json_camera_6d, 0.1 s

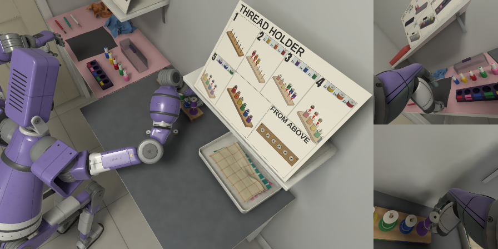R 36 -109 1264, 3 56 83, 96 -24 13, 21, tips 15 25 124, 21 63 125, 4 59 125, -13 56 121. L -598 -351 1301, 16 28 95, -44 88 -18, 40, tips 15 -19 124, 21 -74 126, 4 -74 125, -13 -74 122. Base. Camera 1081, 0 -56 -83
{"right": {"position": [0.036, -0.109, 1.264], "rotation": [-0.271, -0.795, 0.543, 0.962, -0.241, 0.126], "gripper": 0.021, "thumb": [0.015, 0.025, 0.124], "index": [0.021, 0.063, 0.125], "middle": [0.004, 0.059, 0.125], "ring": [-0.013, 0.056, 0.121]}, "left": {"position": [-0.598, -0.351, 1.301], "rotation": [0.883, 0.388, -0.263, -0.441, 0.879, -0.182], "gripper": 0.040, "thumb": [0.015, -0.019, 0.124], "index": [0.021, -0.074, 0.126], "middle": [0.004, -0.074, 0.125], "ring": [-0.013, -0.074, 0.122]}, "base": [0.000, 0.000, 0.000]}

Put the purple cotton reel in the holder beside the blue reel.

{"right": {"position": [0.036, -0.107, 1.265], "rotation": [-0.271, -0.796, 0.542, 0.962, -0.242, 0.126], "gripper": 0.006, "thumb": [0.016, 0.033, 0.122], "index": [0.021, 0.057, 0.123], "middle": [0.004, 0.057, 0.124], "ring": [-0.013, 0.056, 0.121]}, "left": {"position": [-0.598, -0.351, 1.302], "rotation": [0.883, 0.388, -0.263, -0.441, 0.879, -0.183], "gripper": 0.040, "thumb": [0.015, -0.020, 0.124], "index": [0.021, -0.073, 0.125], "middle": [0.004, -0.074, 0.125], "ring": [-0.013, -0.074, 0.122]}, "base": [0.000, 0.000, 0.000]}
